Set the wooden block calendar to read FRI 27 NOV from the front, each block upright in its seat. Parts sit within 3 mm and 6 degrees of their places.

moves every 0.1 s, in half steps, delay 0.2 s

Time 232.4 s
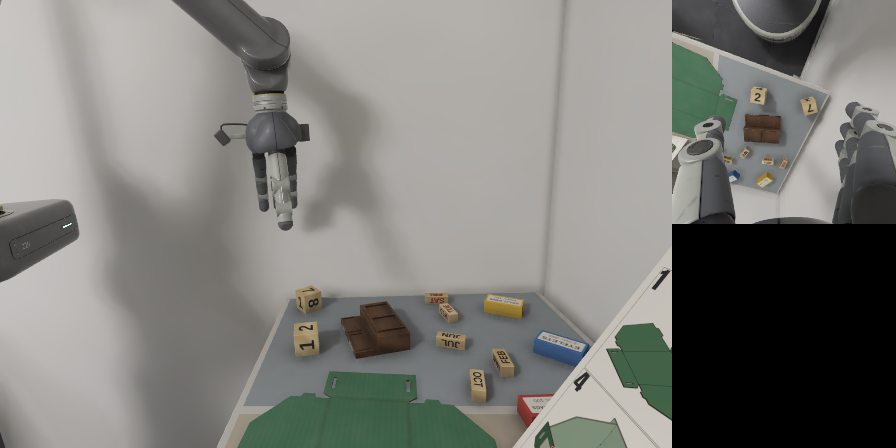C514 R472535423500600500479500598152t500408676i530590678m500590678r470590678e397409391

hold
B503500495
B510500481
B519499463
R505502496 B526499448
B531498440
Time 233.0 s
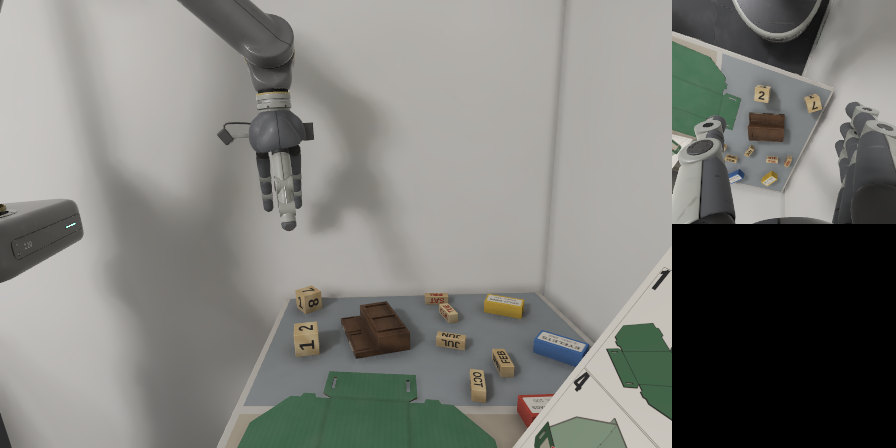C514 R476535419500600500482500598152t500408676i530590678m500590678r470590678e399409390

B533498437
R501500498 B531498441
B525499451
B518499466
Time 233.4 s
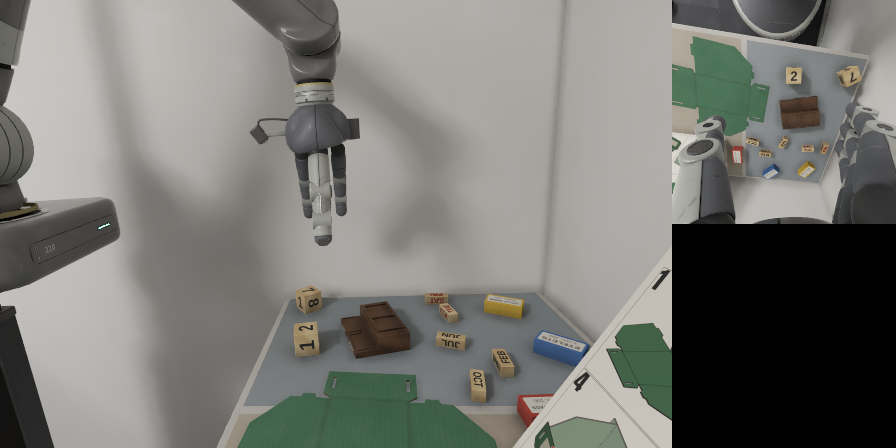C514 R495535395500600500501500600152t500408676i530590678m500590678r470590678e414409382

R495498504 B509500483
hold
hold
R499498502
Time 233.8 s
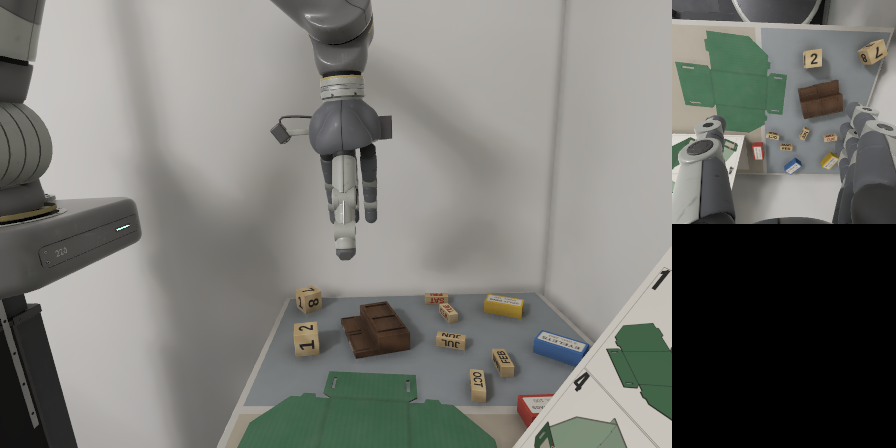C514 R503535383500600500509500600152t500408676i530590678m500590678r470590678e422409375

hold
hold
hold
hold
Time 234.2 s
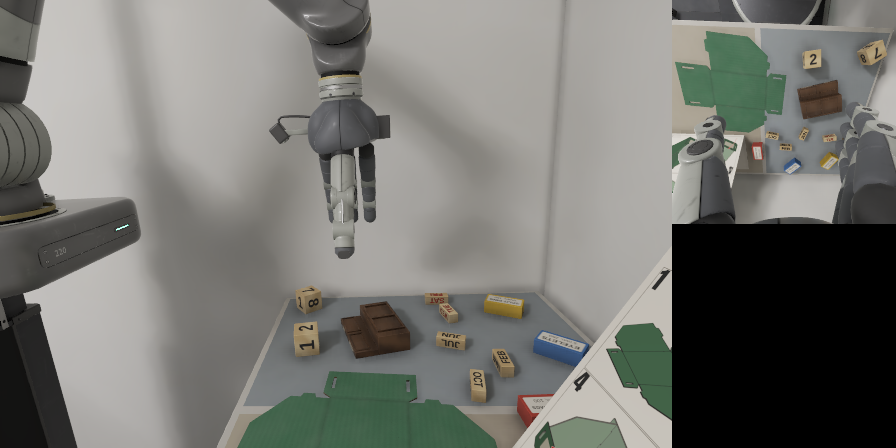C514 R503535384500600500509500600152t500408676i530590678m500590678r470590678e422409375

hold
R500498500
R500490500e500492500
R500478500e500478500
R500466500e500466500
R500456500e497460501
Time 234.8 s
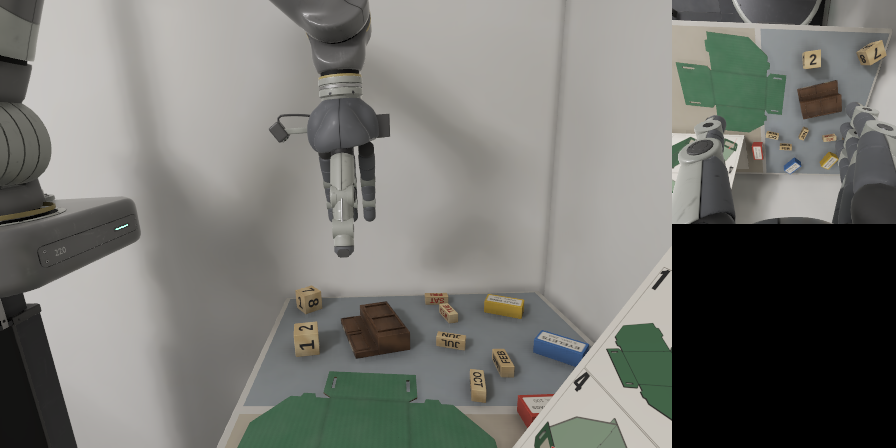C514 R503534384500600500509500600152t500408676i530590678m500590678r470590678e422408375

R500450500e496458500
R500454500e497458501
R500460500e500460500
R500462500e500460500
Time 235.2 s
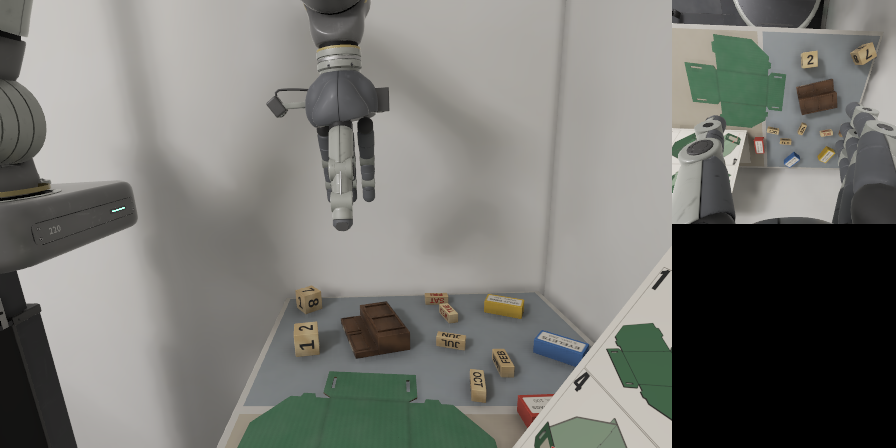C514 R503524384500600500509500600152t500408676i530590678m500590678r470590678e421400375

R500460500e500460500
R498460499e500460500
R500460500e500460500
R500462500e503460499
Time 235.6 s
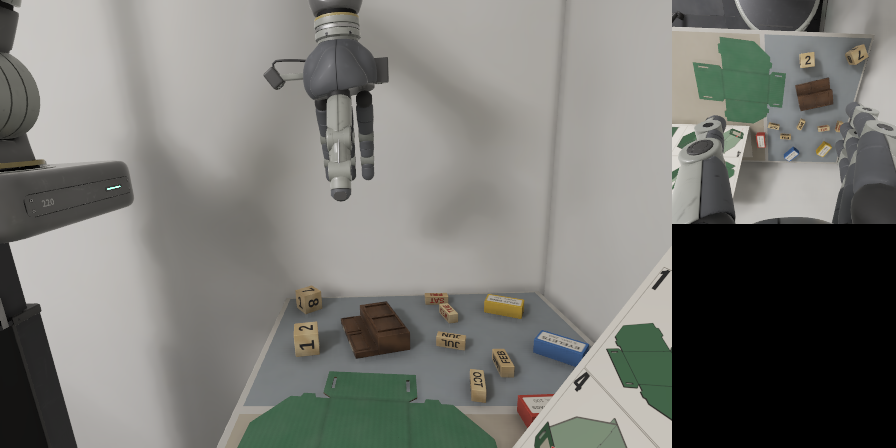C514 R503515384500600500509500600152t500408676i530590678m500590678r470590678e421391375

R500460500e500458500
R500458500e500458500
R500460500e500460500
R500464500e503462499
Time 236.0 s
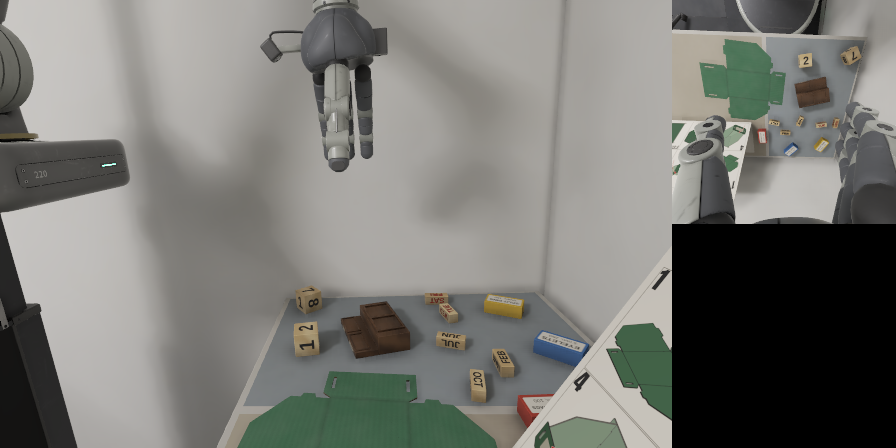C514 R503507384500600500509500600152t500408676i530590678m500590678r470590678e421382375

R500474500e507464500
R500488500e507478500
hold
hold
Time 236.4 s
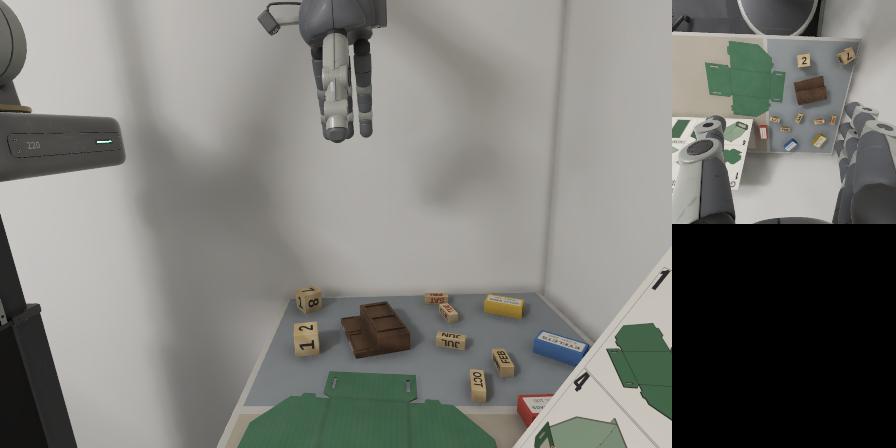C514 R503499384500600500509500600152t500408676i530590678m500590678r470590678e422374375

hold
hold
hold
Ri500504499r500504499
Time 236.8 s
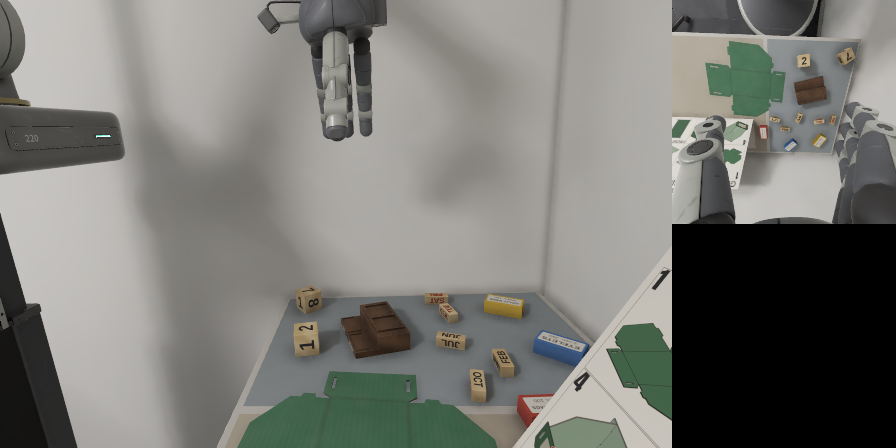C514 R503499384500600500509500600152t500408676i530590678m500590678r470590678e422373375

Ri500514494r500514494
Ri500522488r500522488
Ri500520488r500521487
Ri500516489r500516489
Ri500514489r500514489
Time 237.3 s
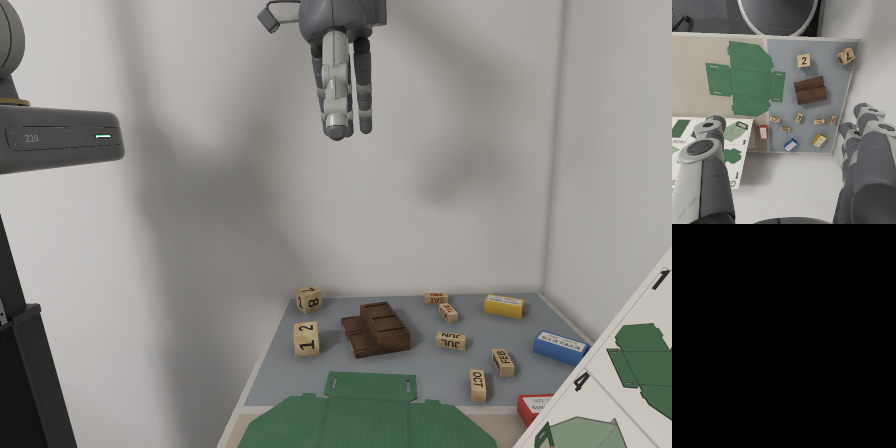C514 R503499384500600500509500600152t500408676i530603673m500590678r470603673e422373375

Ri500510491r500510492
hold
Rt500502500m500499500
R492518505500498496500t500510500m500490500
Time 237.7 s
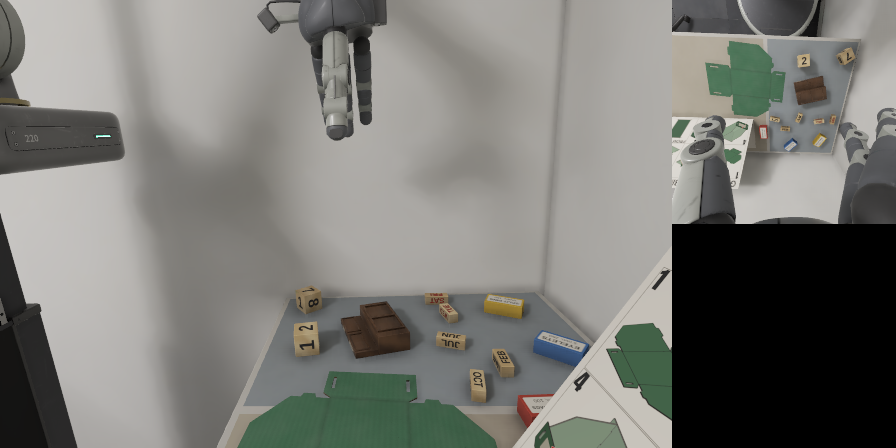C514 R503499384500600500509500600152t500407676i530622659m500590678r470622659e422373375

R481546511503496488500t500512500i500501500m500488500
R471574519505496482500t500511499m500489499
R466592523505494477500t500509499m500490499
R464600527506492475500t500507500m500489500
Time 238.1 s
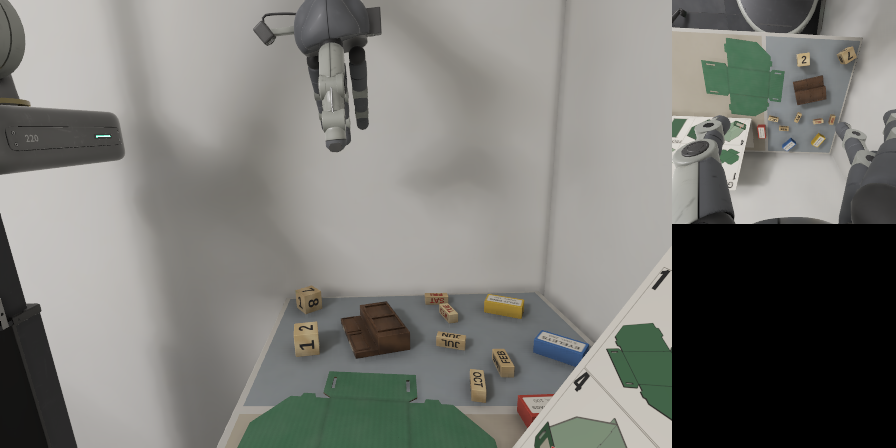C514 R501504385504600501508499600142t500416677i530625656m500581679r470625657e422373375

R464600527507492474500t500506500m500488500
R462596526507492474500t500507500m500488500
R462594526508490477500t500507500m500488500
R465594525508490477500t500508500m500488500
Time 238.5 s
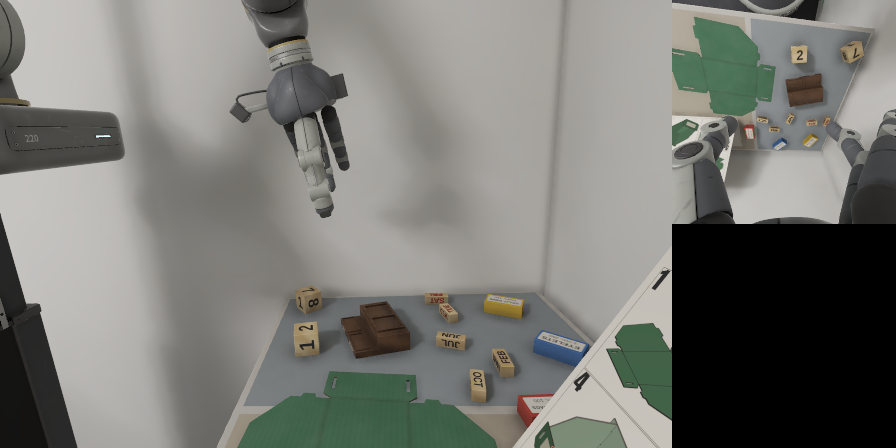C514 R494525391521598506502494600119t500425676i530625657m500568678r470625657e426375376

R466592523508492477500t500508499m500495500e584562521
R464590522507492478500t500509500m500495500e592576516
R467586522507492478500t500509500m500496500
R470582521507492478500t500510500
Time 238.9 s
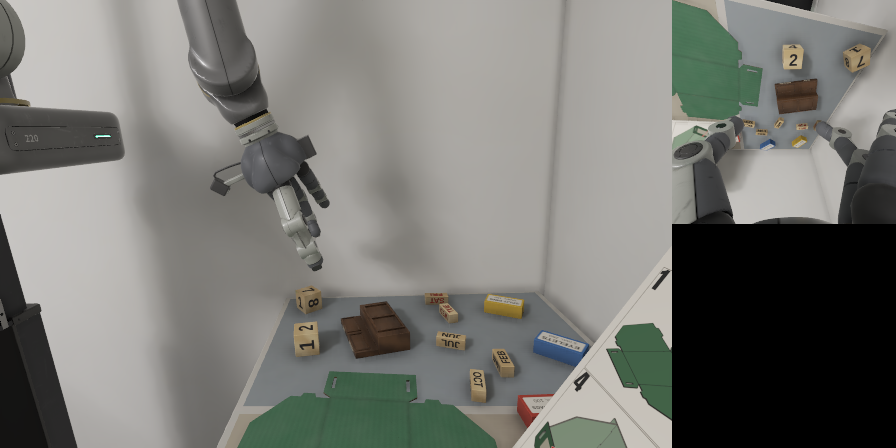C514 R487545397536592513494489599098t500433676i530625657m500554678r470625657e442385380

R471580519506492480500t500505500m500499500
R472574518506492483500t500503500i500498501m500490499r500498501
R477564514504492486500i500499500m500499500r500499500
R485550509505494489500t500503500i500501499r500501499
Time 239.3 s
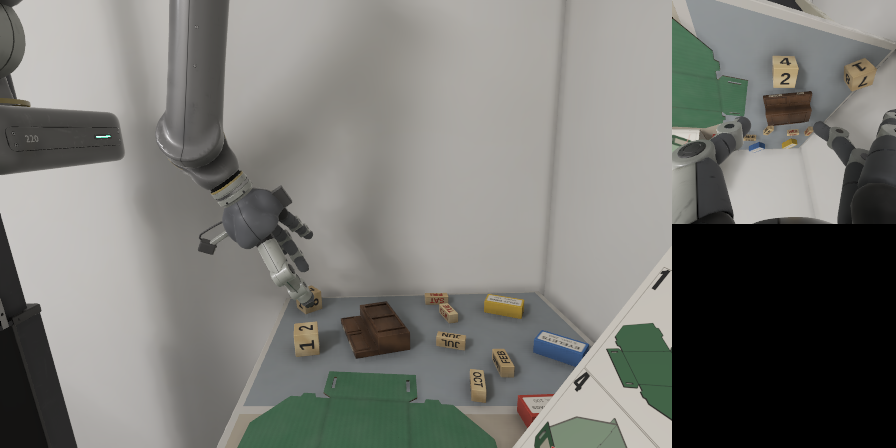C514 R480563401549585519486486598085t500443676i530625657m500551678r470625657e462407383

R492530505t500502500i500502499m500500501r500502499
R497514501t500504500m500502500
R498506499
hold
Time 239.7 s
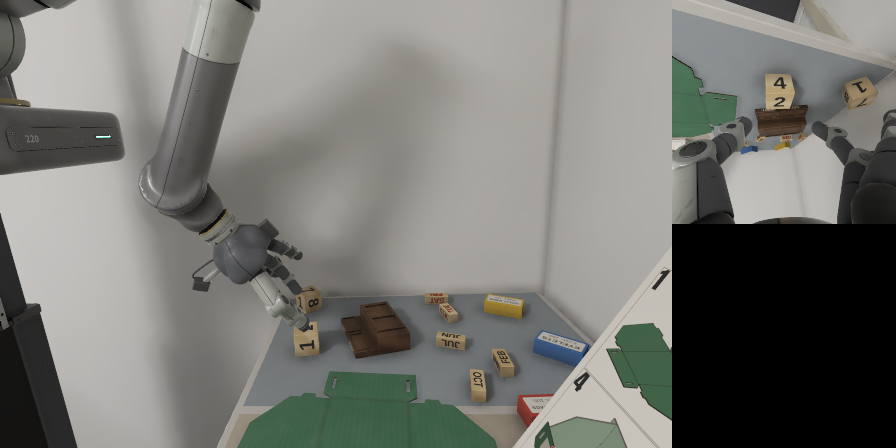C514 R477574404554581524481484597081t500444676i530625656m500549678r470625656e471425383

hold
Ri500501499
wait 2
R501518503t500505500m500495500
R501536503
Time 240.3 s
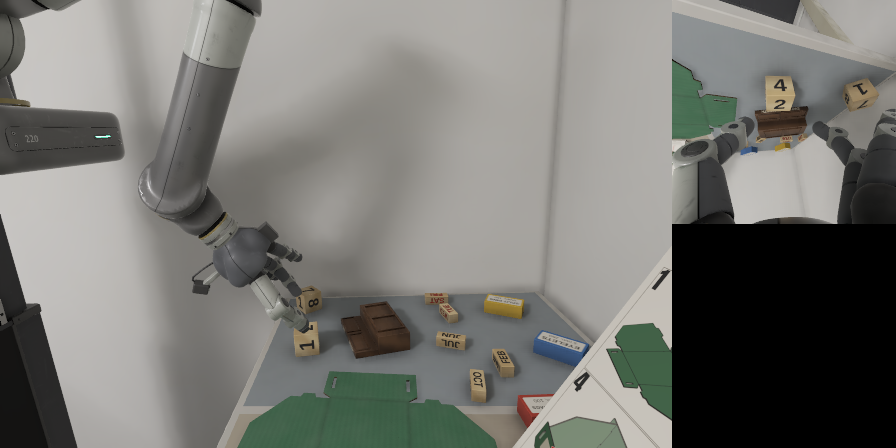C514 R477575404554581524481484597080t500447676i530623658m500550678r470625657e472426383

R499546502t500505500m500495500
R500550500498498499500t500505500m500495500e518558495
R500544500t500505500m500495500e514550493
R500532500t500505500m500495500e508536498
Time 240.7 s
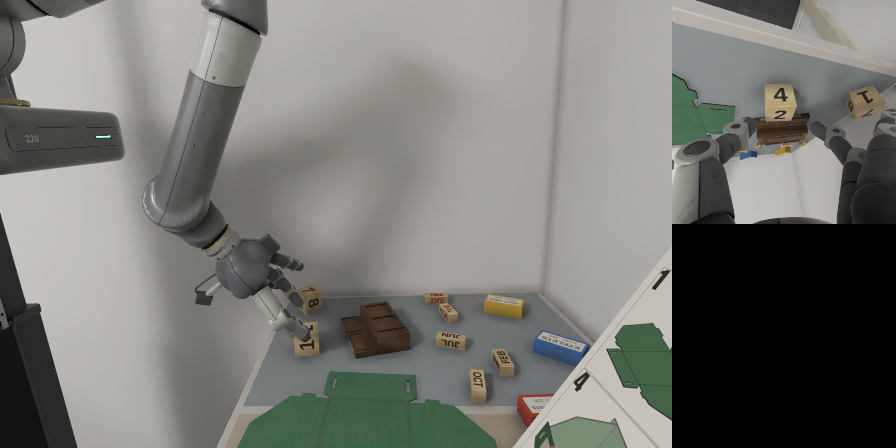C514 R477581404554581524481484597072t500451676i530623659m500546678r470625657e474433383

R500518500t500505500m500495500e504520500
R498508499t500505500m500495500e502510501
Rt500505500m500495500e500504500
Rt500506500m500495500
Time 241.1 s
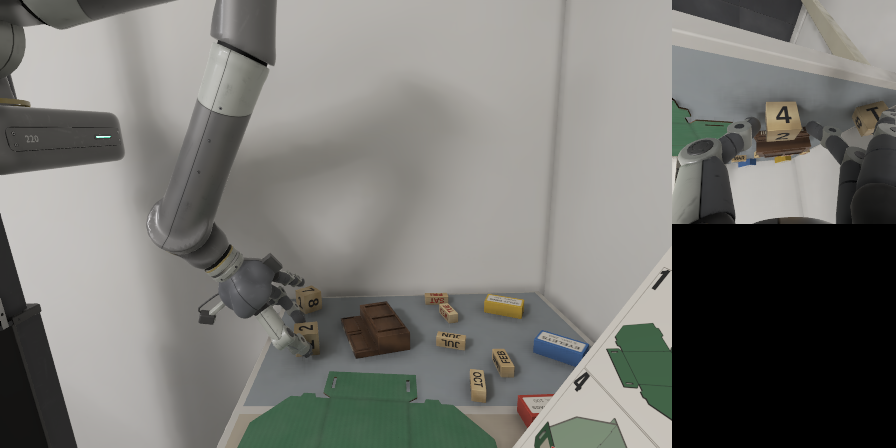C514 R477589404555580524480485597061t500456676i530623659m500540678r470625657e477442382

R500500500t500506500m500495500
Rt500506500m500495500
Rt500506500m500495500
Rt500506500m500495500
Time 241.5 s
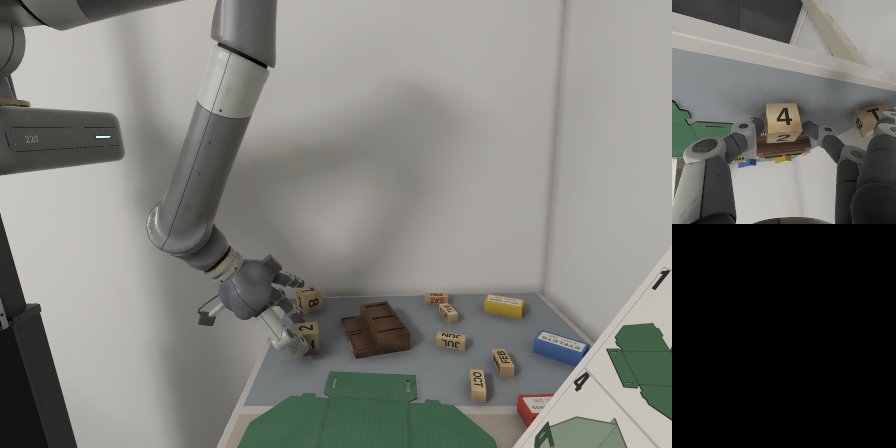C514 R477589404554580524480485597049t500462676i530623659m500535678r470625657e477442382

Rt500501500m500499500
Rt500508498i500500499m500488497r500498501
Rt500516495i500497503m500476492r500495504
R502498501502502501500t500522492i500493506m500467487r500493506
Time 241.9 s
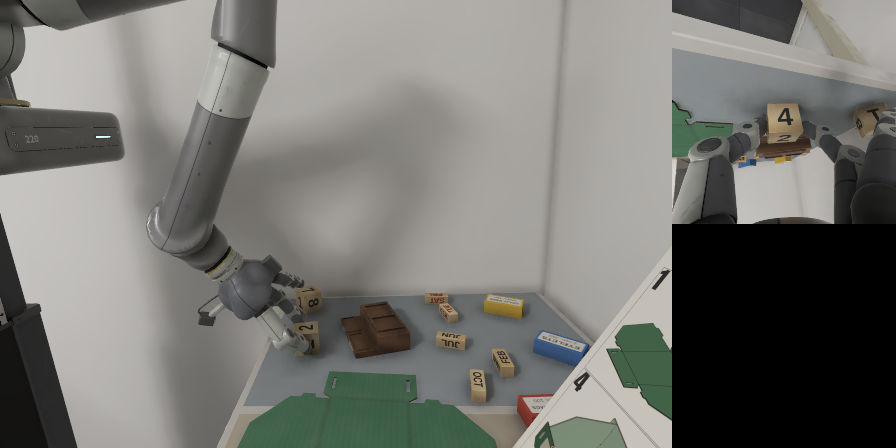C514 R477589404554580524480485597042t500466677i530623659m500532678r470625657e477442382

R505486503501510506500i500492506m500469488r500492506
R509474504501522510500t500522492i500492506m500468488r500492506
R518470509501540520500t500522493i500493505r500492506
R526472515505558529500i500493505r500492505
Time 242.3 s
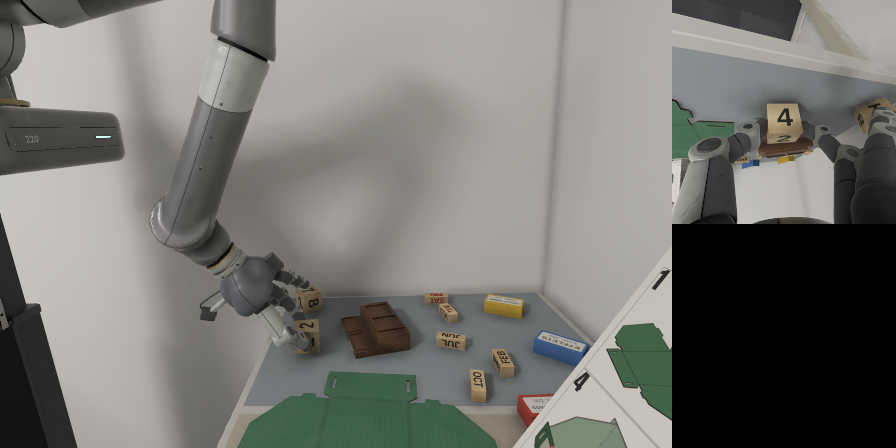C514 R478587404553582521486484598038t500468676i530614666m500529677r470616664e476440383

R533476519511568535500i500494504r500492505
R533480519517574537500i500497502r500492505
R536480518523576534500r500492505e479450489
R537480517527576529500i500499500r500492505e486466474
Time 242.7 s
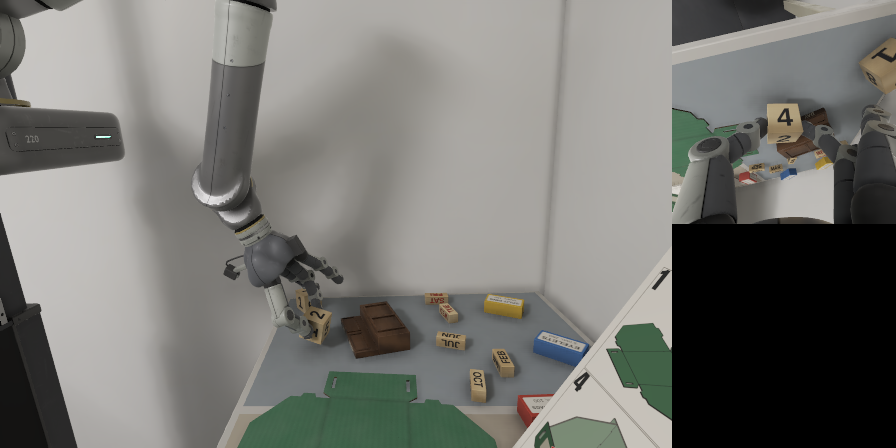C514 R483582407540592505534480592038t500468676i530607671m500529677r470607670e471424387

R536482514530576527500
R535484513534576522500i500498501r500497501
R530484512536572514500i500496502r500499500
R528486508537568509500
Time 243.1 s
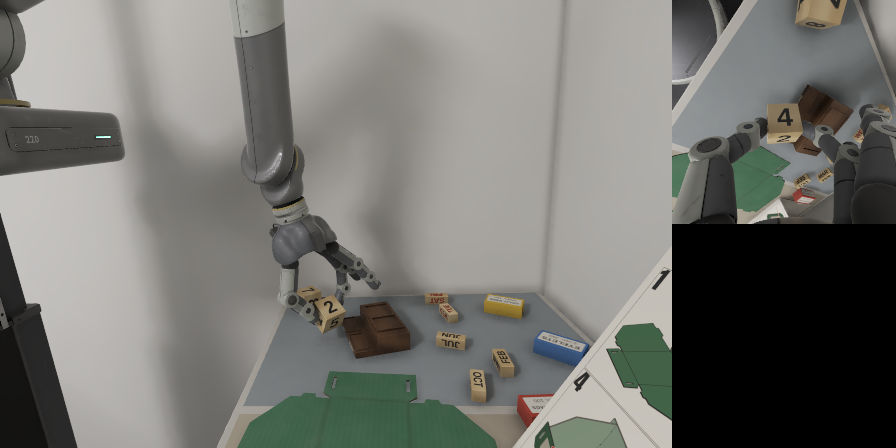C514 R491578411523597507583477551038t500468676i530605672m500529677r470598675e467416383

R526488507536566504500i500496502r500497501
R525488509533562500500i500496502e500556355
R524488511532560494500e492576350
R524488511533562490500e484596354
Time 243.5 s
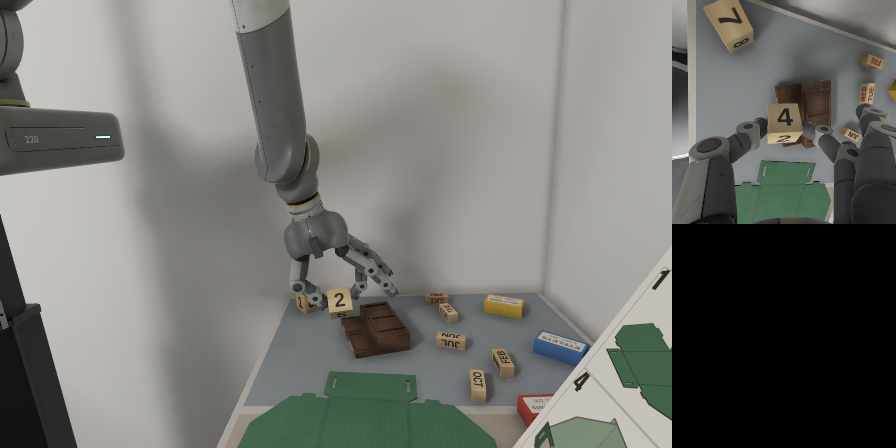C514 R497576413524595521597476496038t500468676i530601674m500529677r470596676e468419362

R524488511533568486500i500497501e479618366
R526486515534572481500e477640388
R525486516530570476500
R525486516524566473500i500498501
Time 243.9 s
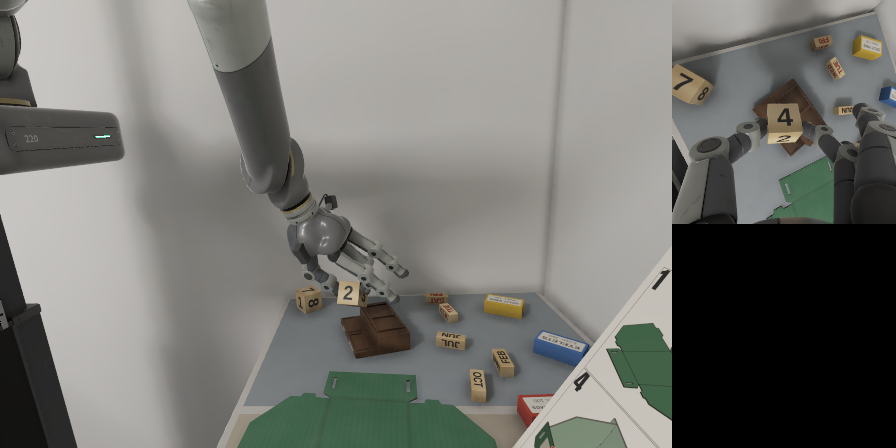C514 R503573416543586526580476445038t500468676i530597676m500529677r470595676e465438333

R521488518520560472500e496638495
R520490517517556473500e496640517
R516494515513554473500
R515508514509546475500
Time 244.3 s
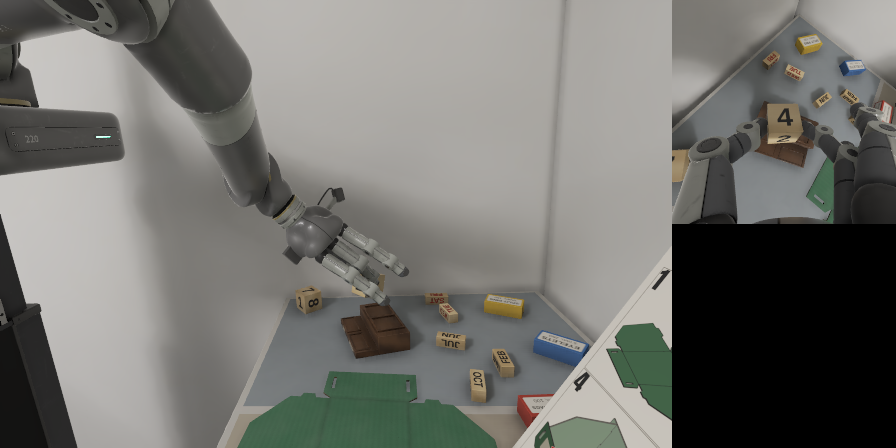C514 R509570419567573512539479410038t500468676i530595676m500529677r470595676e463467323

R510522514506536480500
R506534509501522487500
R501538506
R499530502
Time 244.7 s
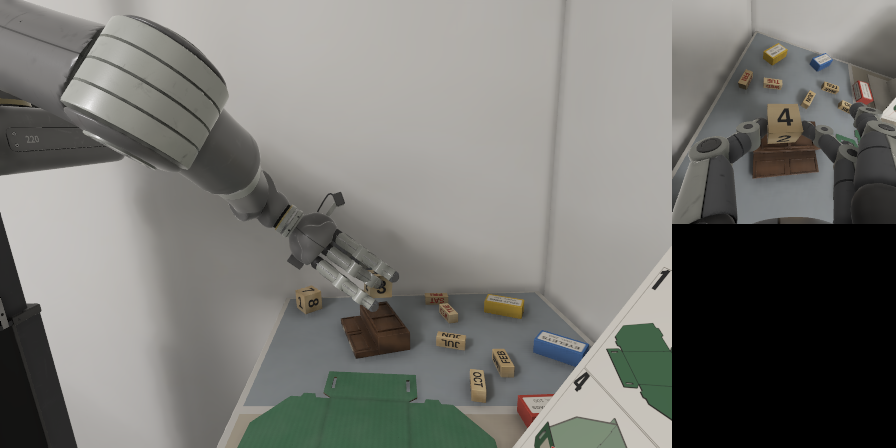C514 R512572421578562493506482402038t500468676i530595677m500529677r470595676e462492332

R497518501
R497508501500500500500
hold
hold
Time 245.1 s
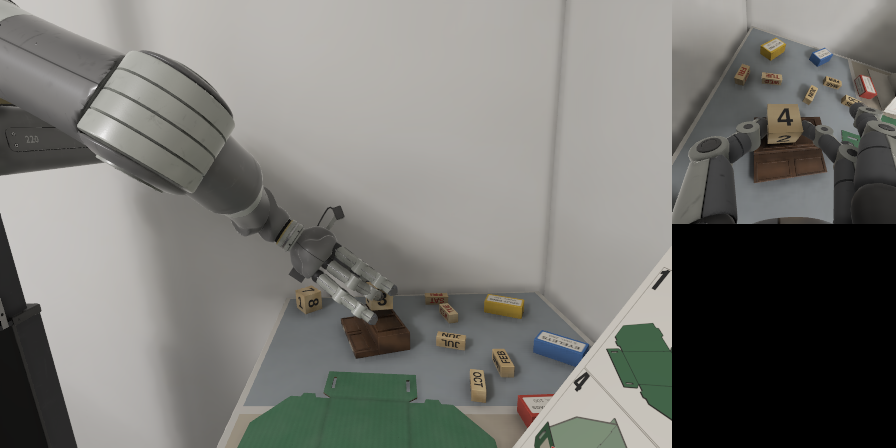C514 R512578421579560492504481402038t500468676i530595677m500529677r470595676e462498335

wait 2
R500504500500498500500
R499508502501496498500
R499508502
R499506502
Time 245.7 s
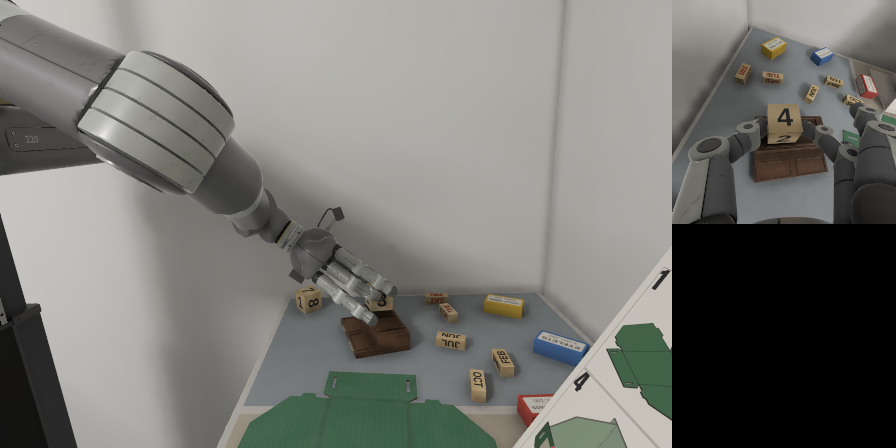C514 R512579421579560493505481402038t500468676i530595677m500529677r470595676e462498335

hold
R502502501502500501500
R500504500507500497500
R498504496512500493500
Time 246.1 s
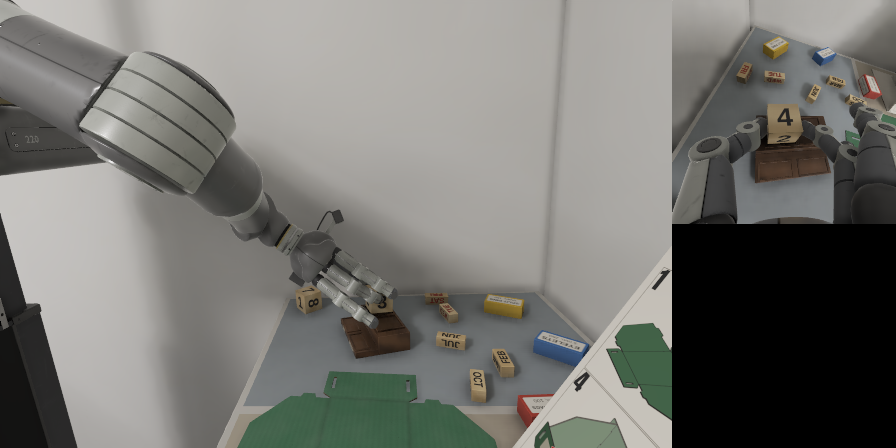C514 R512580421580560493506482402038t500468676i530595677m500529677r470595676e462498336

R496506495512500493500
R498504496509500494500
R498504499
hold
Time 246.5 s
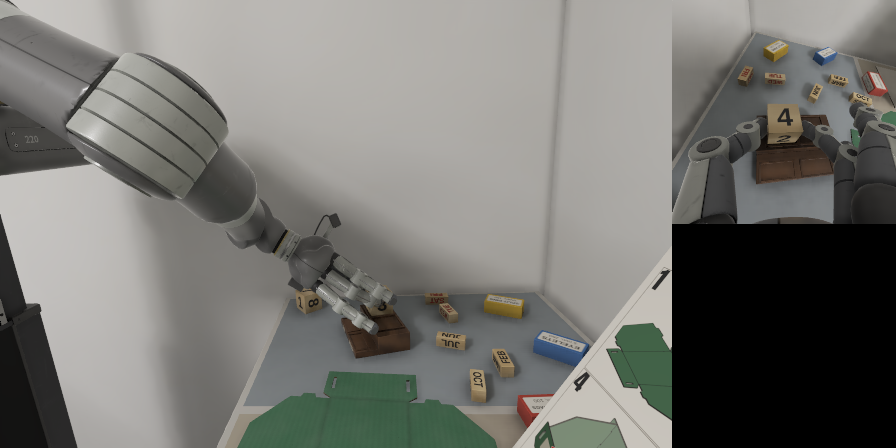C514 R512581421582557498505489401038t500468676i530595677m500529677r470595676e460499334

hold
hold
R500498500499500502500t500511497m500483495
Rt500501500m500499500
R500498500499500502500t500499500m500501500
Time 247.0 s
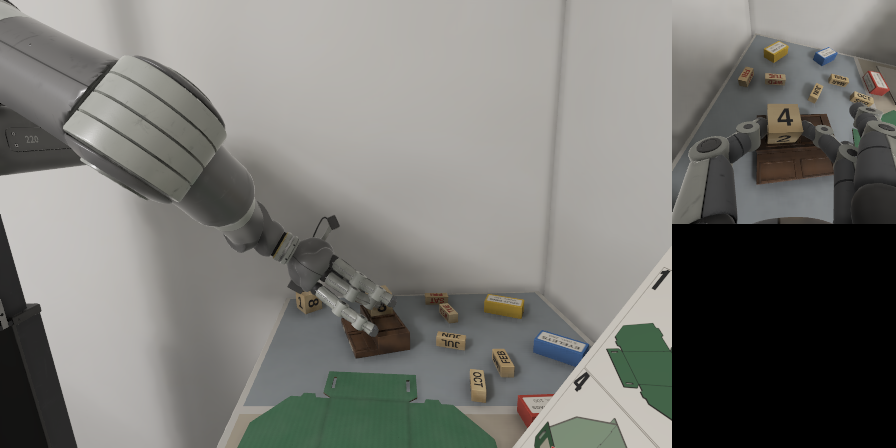C514 R512581421583556498505490401038t500468676i530595677m500529677r470595676e460499333

Rt500497500m500502500
Rt500496500m500503500
R500498500t500492500i500509496m500507500r500509496
Rt500491500i500517491m500509500r500519490
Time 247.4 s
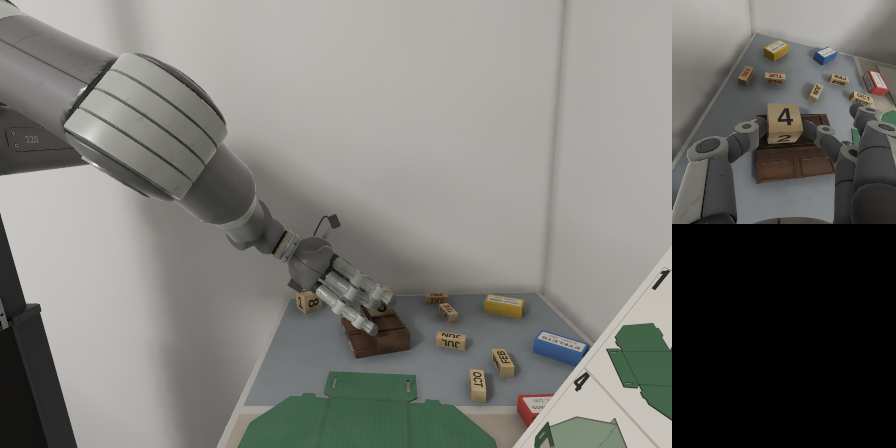C514 R512581421582557498505489401044t500465676i530595677m500532678r470595676e460499333

R501494498t500493500i500517490m500507500r500519489
R501478498i500514490r500515490
R503462495i500512491r500510492
R514450478501504503500i500512491r500509492
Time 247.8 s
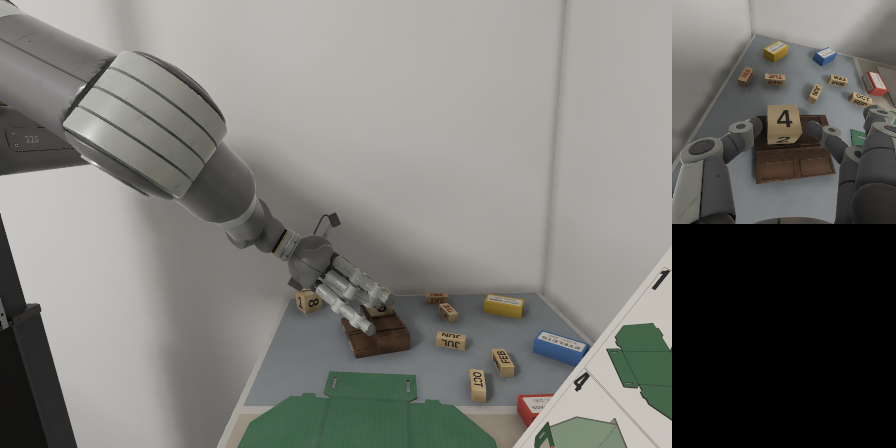C514 R512580421582557498505489401060t500457676i530611668m500541678r470613667e460498333

R527446458501510506500r500507494
R544458435503514507500
R557474418505518508500i500502498e482458450
R563490410505520508500e478466453
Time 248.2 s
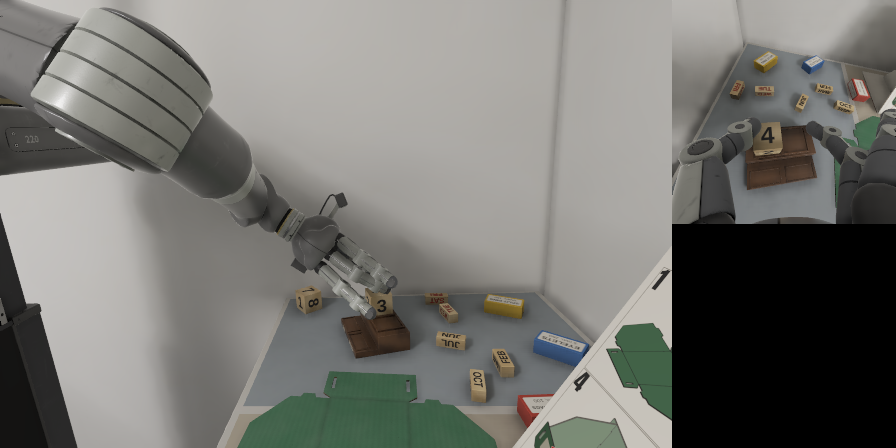C514 R516569414580560494500490400061t500456676i530623658m500541678r470624658e460492328

R562504407503520509500e482468462
R561518408505520510500e483476468
R560530410506520509500
R557544415506518506500
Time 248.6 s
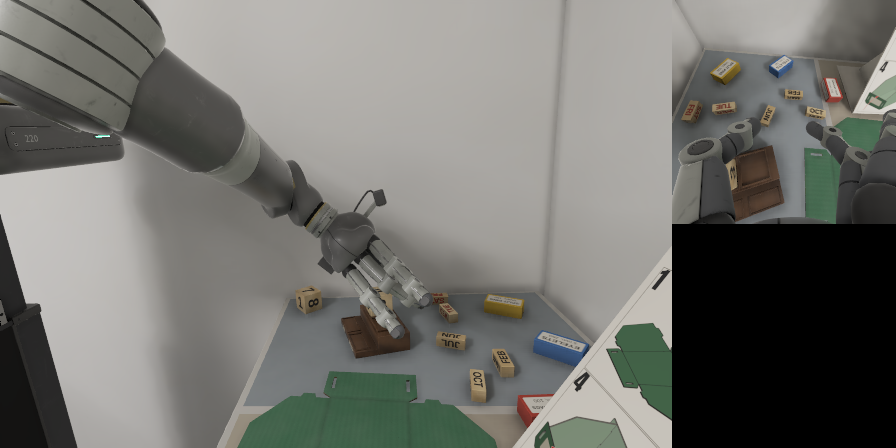C514 R529568394574565485486493401061t500456676i530624657m500541678r470625657e456484318

R551550424506516506500
R540552438504514505500
R528546456502510504500e493522500
R514530478e494520501
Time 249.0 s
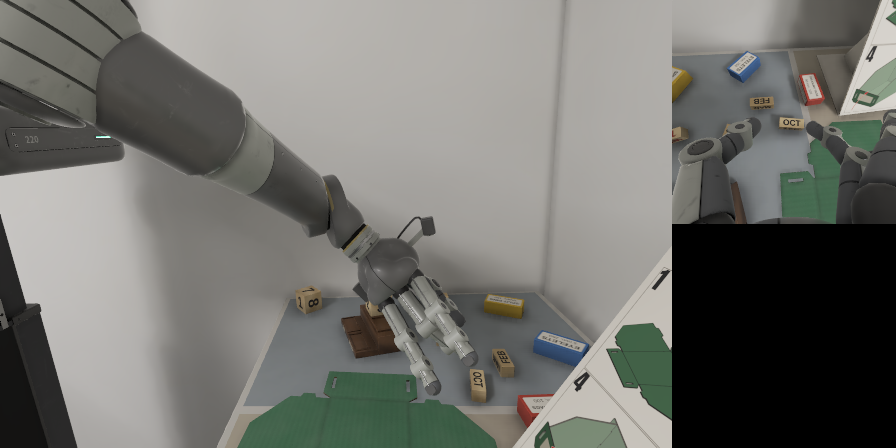C514 R541578376568570478473497404062t500456676i530625657m500541678r470625657e453482314

R503516492e497508501
R498506499500500500500
hold
hold
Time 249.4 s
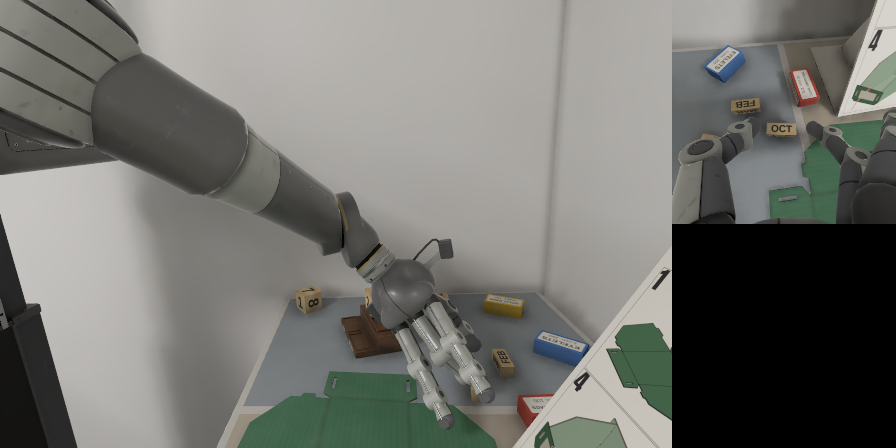C514 R544584371567571477470497405062t500456676i530625657m500541678r470625657e452486315

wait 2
R500516500
R500530500
R499536502
R499534502
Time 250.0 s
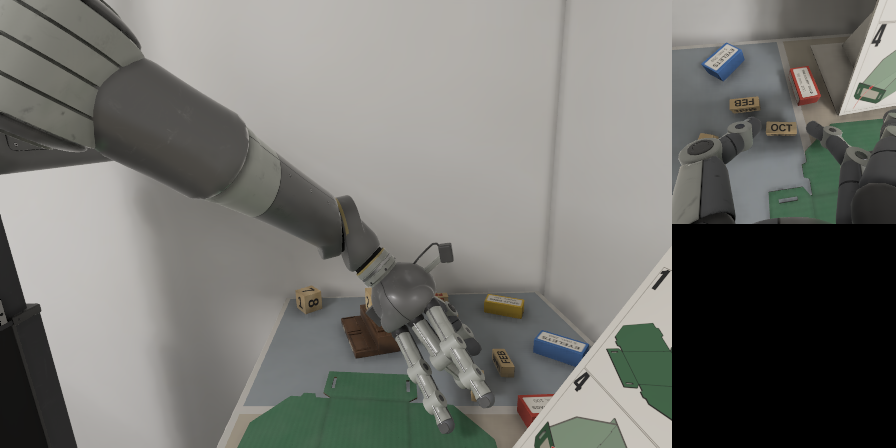C514 R544587371567571477470497405062t500456676i530625657m500541678r470625657e452486315

R499524502
R500512500
R500504500
hold
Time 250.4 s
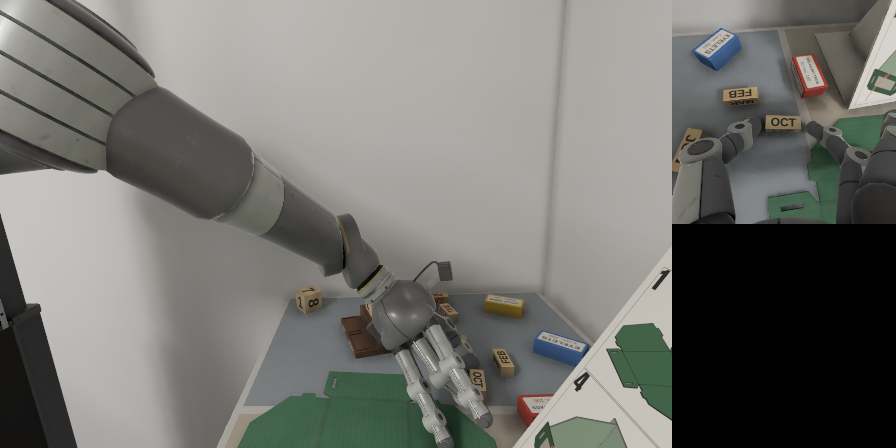C514 R544593371567571477470497405062t500456676i530625657m500541678r470625657e453490317

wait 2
Rt500509500i500502498m500492501r500502498
hold
Ri500501499m500492500
Rm500491500
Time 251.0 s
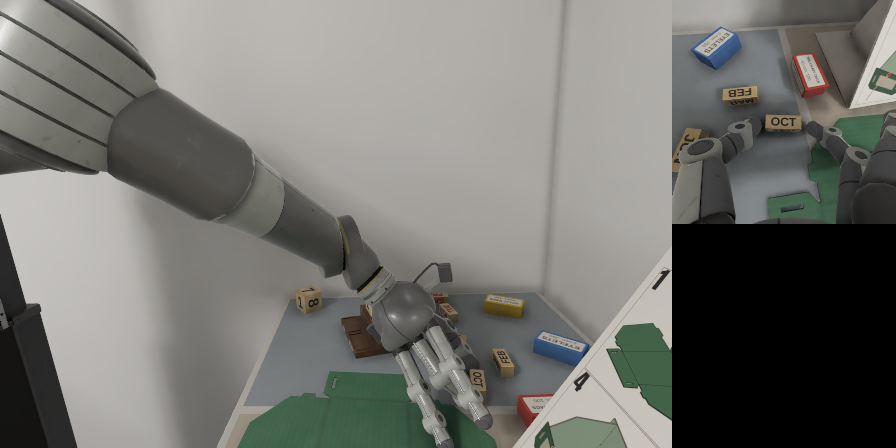C514 R544593371567571477470497405059t500458676i530625657m500540678r470625657e453491317

Rt500503500m500490499
Rt500504499
Rt500507499
Rt500509498
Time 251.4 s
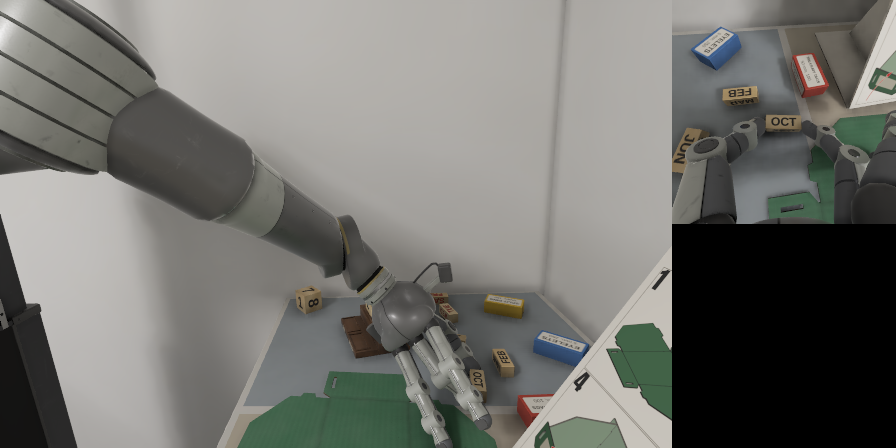C514 R544593371567571477470497405046t500463676i530626655m500532679r470627655e453491317

Rt500510497
Rt500511497
hold
hold
R490484501503504507500
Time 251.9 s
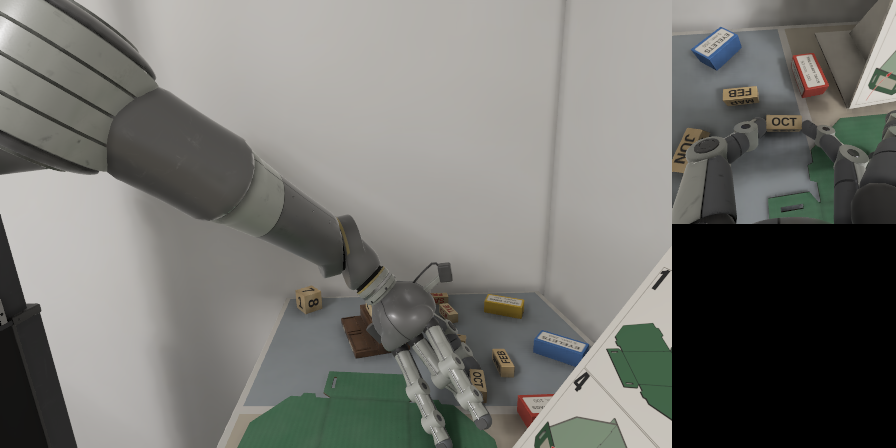C514 R544593371567571477470497405045t500465676i530626655m500534680r470627655e453491317

R478470500506508513500e497478486
R457462501510516528500e499464483
R434466503515522543500e499462483
R421472504520526551500e493472481
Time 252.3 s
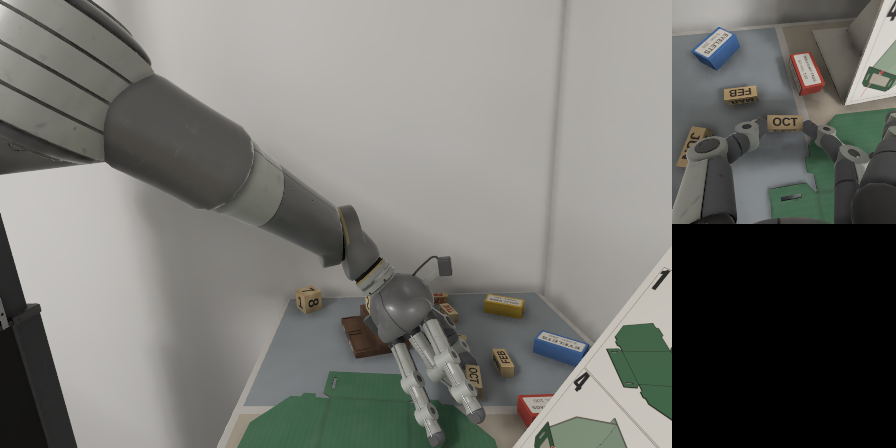C514 R541590371563574476467498406045t500466675i530626655m500535680r470627655e453488316

R411480505526530555500e490478482
R404486505532532558500e483478475
R400492505538534560500e477490473
R396500502542534560500e461512465
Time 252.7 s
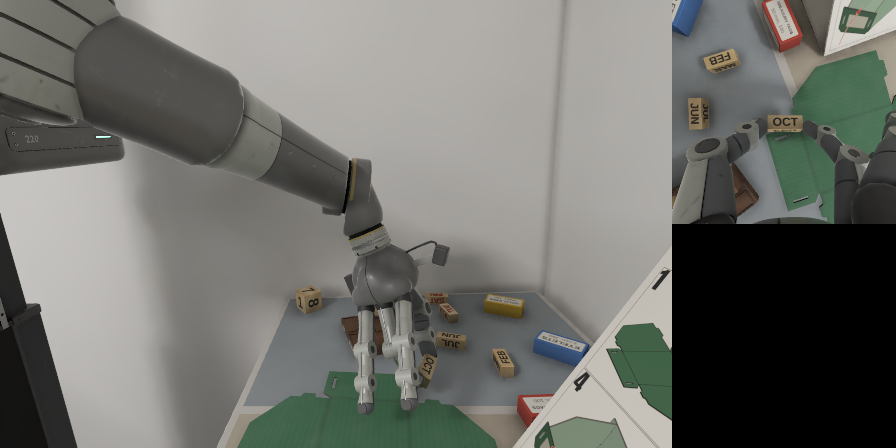C514 R524585372529594481450498413045t500467675i530626655m500535680r470627655e451482311

R395506501547534556500e443532459
R394514499551534554500e427548455
R394518499553534551500e415560458
R400526500551532542500e410568466
